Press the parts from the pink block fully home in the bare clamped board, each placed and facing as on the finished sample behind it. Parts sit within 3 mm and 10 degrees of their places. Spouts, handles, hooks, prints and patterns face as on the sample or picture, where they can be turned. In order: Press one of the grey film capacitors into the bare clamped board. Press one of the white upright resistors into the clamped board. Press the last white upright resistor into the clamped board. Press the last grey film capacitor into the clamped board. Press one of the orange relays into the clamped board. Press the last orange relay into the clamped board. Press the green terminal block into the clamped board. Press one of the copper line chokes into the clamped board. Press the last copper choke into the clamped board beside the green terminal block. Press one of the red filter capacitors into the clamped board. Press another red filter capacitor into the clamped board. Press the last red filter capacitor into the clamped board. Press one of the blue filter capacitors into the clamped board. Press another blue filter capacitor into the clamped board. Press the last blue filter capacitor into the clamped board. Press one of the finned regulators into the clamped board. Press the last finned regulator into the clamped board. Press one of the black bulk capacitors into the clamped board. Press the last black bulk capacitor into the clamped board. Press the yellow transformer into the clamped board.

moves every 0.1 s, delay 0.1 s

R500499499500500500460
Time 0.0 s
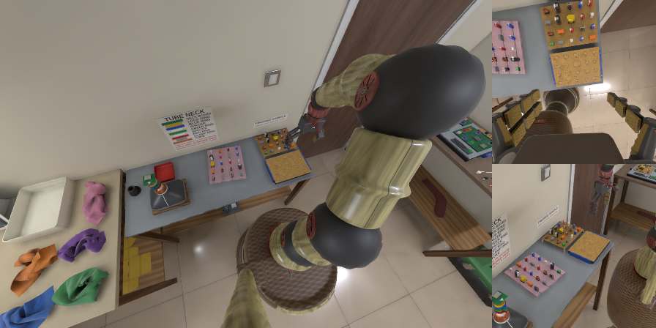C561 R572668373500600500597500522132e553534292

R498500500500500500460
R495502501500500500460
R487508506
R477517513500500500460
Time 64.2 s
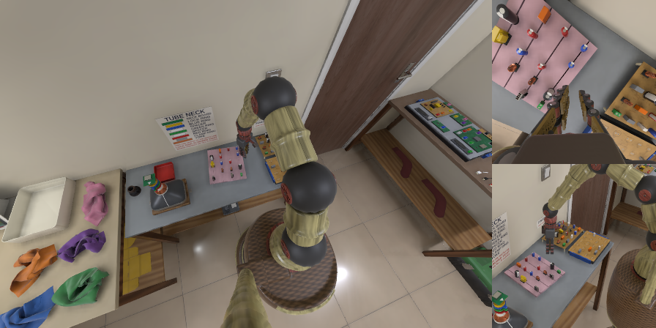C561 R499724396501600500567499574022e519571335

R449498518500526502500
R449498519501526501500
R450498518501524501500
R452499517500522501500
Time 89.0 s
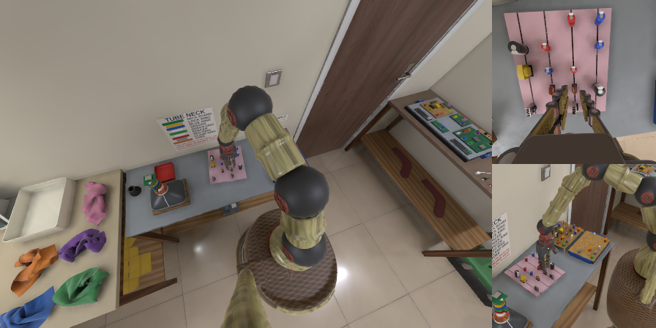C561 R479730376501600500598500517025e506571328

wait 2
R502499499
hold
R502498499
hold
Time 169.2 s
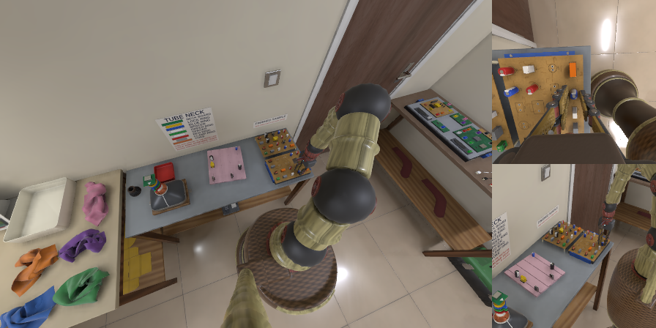C561 R589734368500600500532500405024e572569328

R477474510500488500500
R465487515500484500503
R455496519500482500500
R451498523500481500500
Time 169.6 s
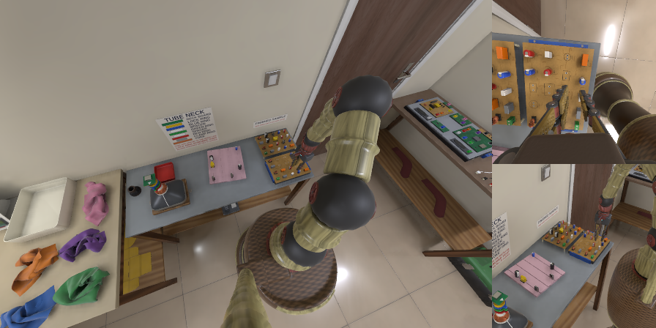C561 R580725373500600500547500412024e565563326

R449498523500482500500
R449498522500482501500
R449499522501482501500
R450499523501482501500
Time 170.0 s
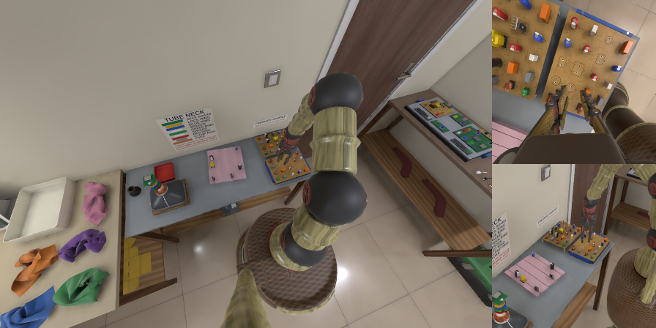C561 R559725382501600499569499428027e552564330

R449498523500482501500
R449498523500482501500
R450498523501482501500
R450499522501481501500
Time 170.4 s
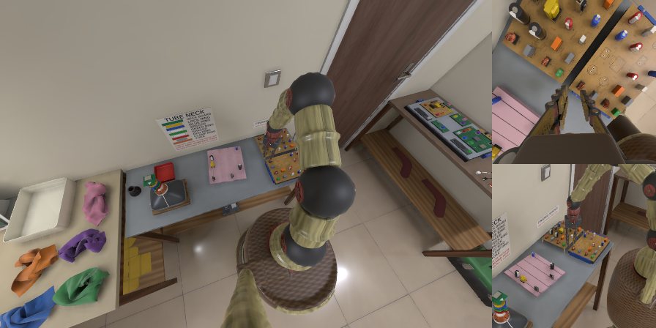C561 R537724393501600499586499449027e540568335

R450498523500481501500
R450498523500482501500
R450499523501482501500
R451499522501482501500
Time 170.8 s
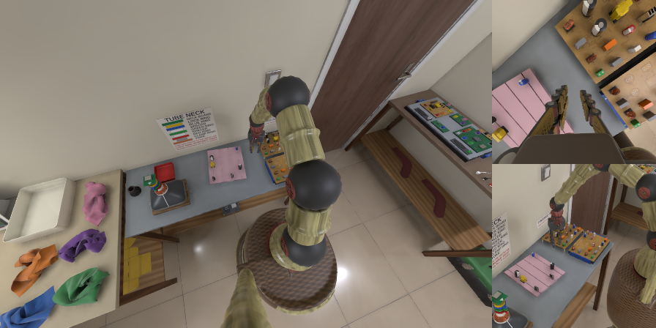C561 R516724403501600499597499475027e528573339

R452498522500482501500
R454499522500482502500
R462504518501483502500
R473509512501485501500
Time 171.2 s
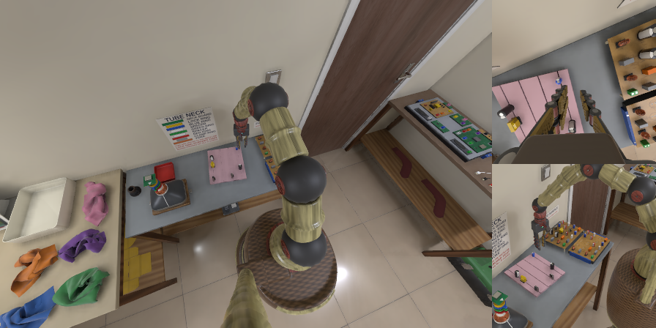C561 R495725413501600499600499502027e517580343

R486511506501490501500
R495510502
R501505500500499501500
R502501499
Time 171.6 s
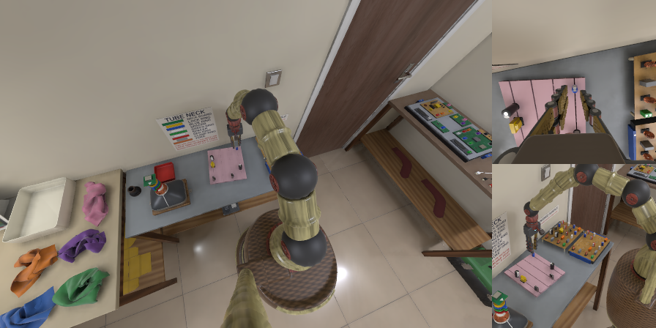C561 R487730416500600500599500517027e513586345

hold
hold
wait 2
R502498499
R503498499
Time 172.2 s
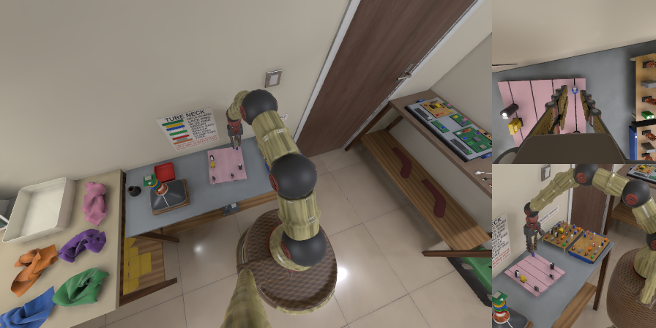C561 R487730416500600499598500518027e513587345

hold
hold
hold
R501503499
R501508499
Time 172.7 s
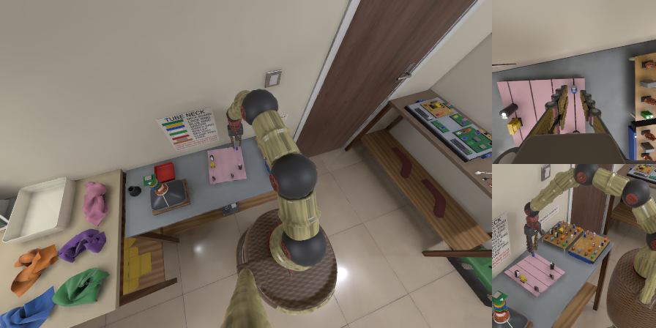C561 R487730416500600499598500517027e513587345

R501513499
R501514500
R501513499
R501510499501500500473
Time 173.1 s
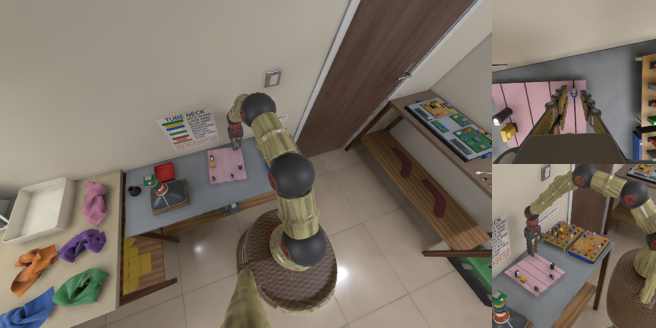C561 R487737416500600499598500517027e512591347

R501506499
R501503499
hold
R501499499
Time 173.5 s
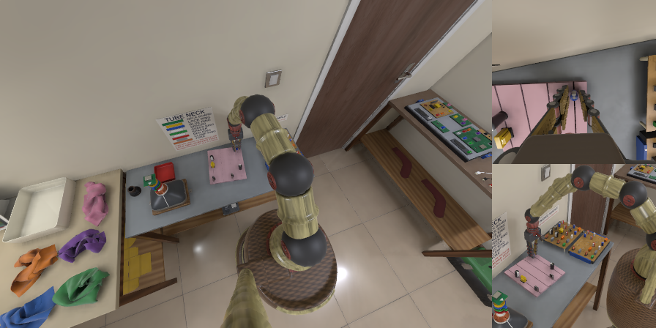C561 R487740416500600500598500518019e512593348

hold
hold
hold
R501493499
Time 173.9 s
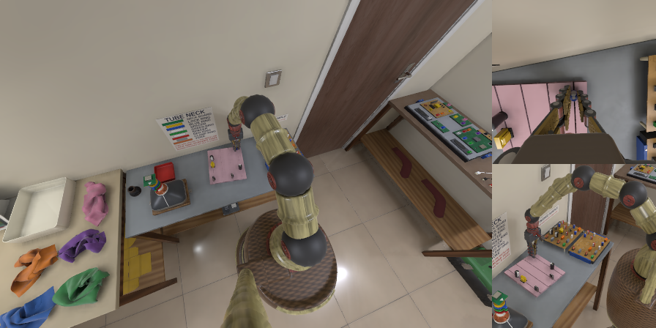C561 R487740416500600500598500517014e512593348

R501486499
R501472499
R503461499500501500500
R511462497500506500500
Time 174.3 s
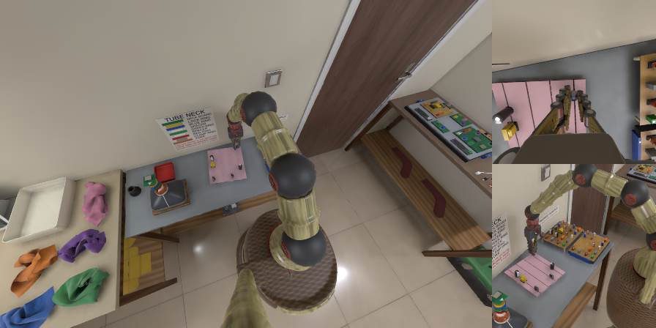C561 R487732416500600500598500517013e513589346

R521472494499512500500
R534485490499515500500
R544493488499516500500
R551498485500517500500
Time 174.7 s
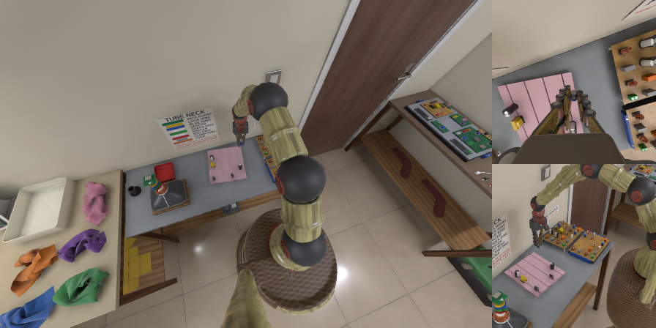C561 R498723413500600500600500500013e518579342

R552498485500517500500
R553499483500517499500
R552498484500517499500
R552499484500517499500
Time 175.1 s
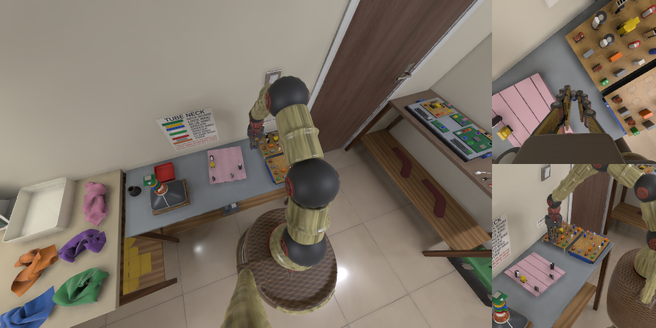C561 R520723407499600500597500474013e530573340

R552498485499517499500
R553499485499517500500
R553499485500517500500
R552498484500517499500
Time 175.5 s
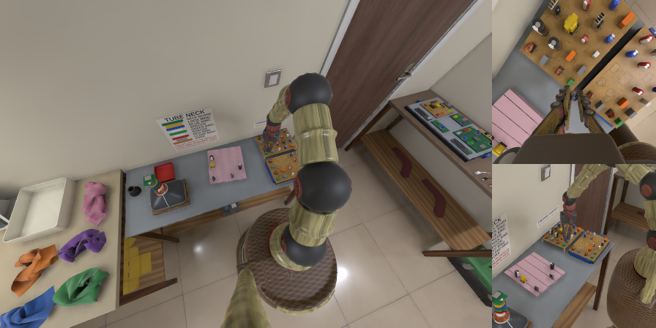C561 R542723400499600500587501450013e542570337

R551498483500517499500
R551498484500517499500
R552499485499517499500
R552499486499517499500
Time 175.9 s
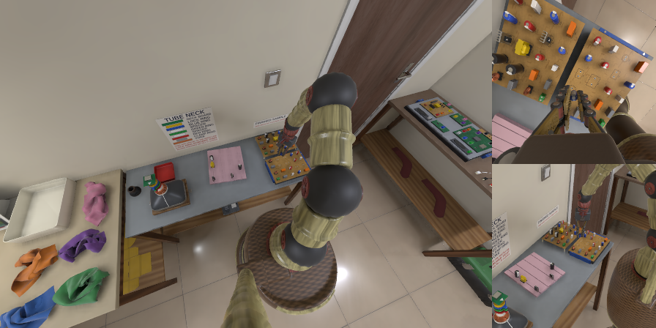C561 R564723393499600500571501430013e554567334

R551498485500517499500
R551498484500517499500
R550498484500516499500
R544500486500516499500
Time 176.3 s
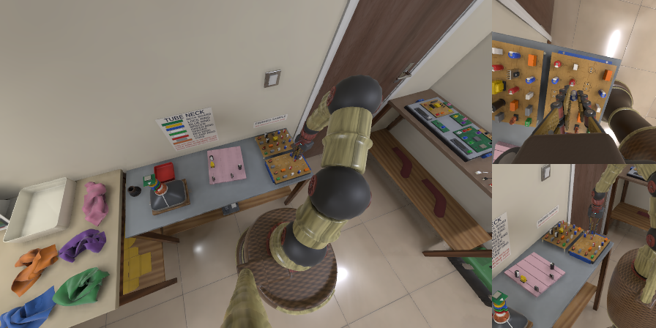C561 R586723387499600500551500414013e566567331

R536504489500516499500
R522514493500512499500
R510523497500507499500
R502521499
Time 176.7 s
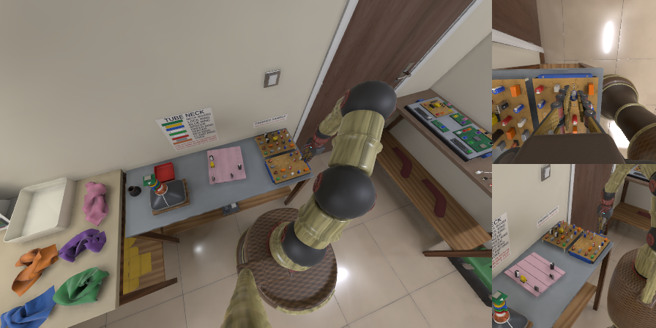C561 R599727383499600500533500406013e575569330

R499513499
R499504499
hold
hold
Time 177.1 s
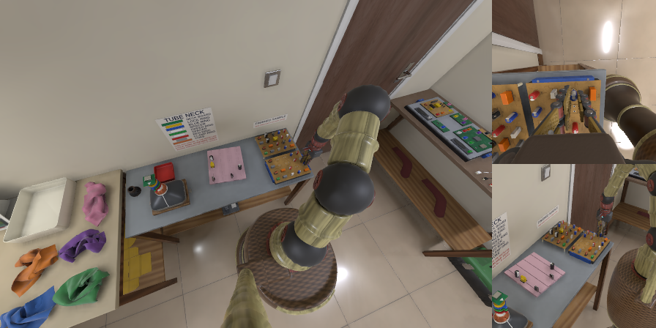C561 R599733383500600500532500405013e577574332

hold
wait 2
R498499499
R497499499
hold
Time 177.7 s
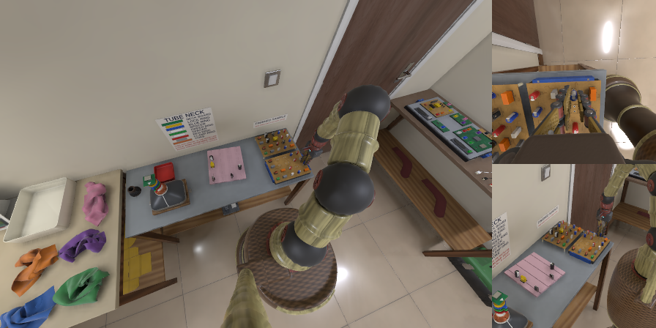C561 R599733383500600500532500405013e577574333

hold
hold
R500500499
R499502499
R499504499
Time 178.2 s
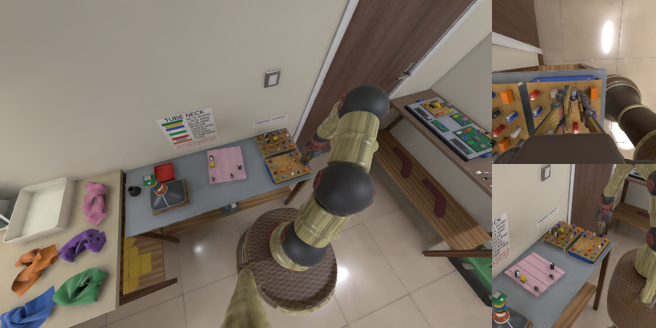C561 R599733383500600500532500405013e577574333

R499504499
R499505498
R499506498
R499508498
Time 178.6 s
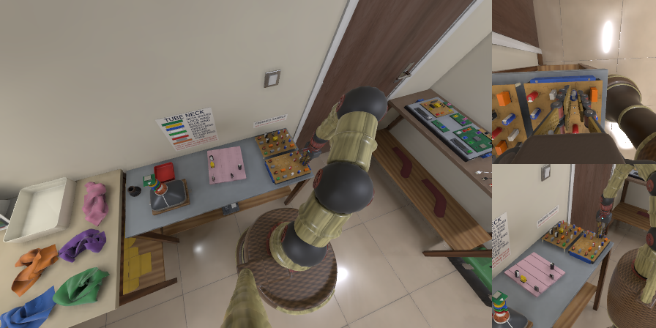C561 R599736383500600500532500405013e577576334

R498510497
R498512497
R498512496
R498510496
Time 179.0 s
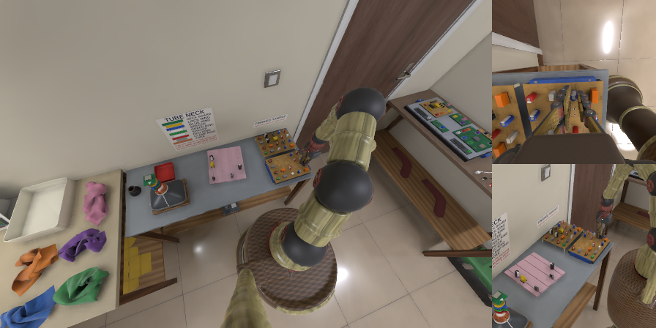C561 R599737384500600500532500405013e578577336

hold
hold
R498506497
R499502498
R499499499
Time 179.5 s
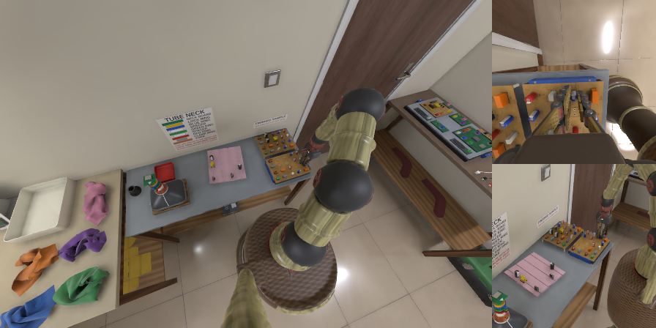C561 R599737384500600500532500405013e578577336

R499498499
R499497499
hold
hold
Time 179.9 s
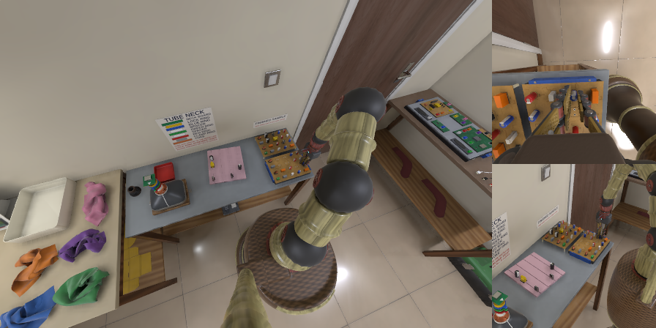C561 R599737383500600500532500405013e577577334

R499498499500500500511
hold
hold
hold
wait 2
